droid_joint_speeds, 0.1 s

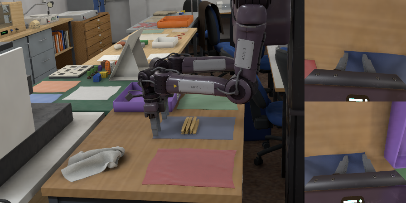R joints 1 -4 -9 93 -22 -99 32, 428 -118 20, -7 0 -100, -1 -100 0, 40. L joints 3 -5 -17 90 -17 -98 33, 429 70 20, -7 0 -100, -1 -100 0, 40. Torso joints 838. Base. Camera 94 1630 618, 21 -93 -29, -98 -20 -7

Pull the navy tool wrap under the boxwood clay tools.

[0.00, 0.02, -0.03, -0.05, -0.01, 0.05, 0.00, 0.64, 0.00, 0.01, -0.01, -0.04, 0.00, 0.04, 0.00, 0.64, 0.000, 0.000, 0.000, 0.00]
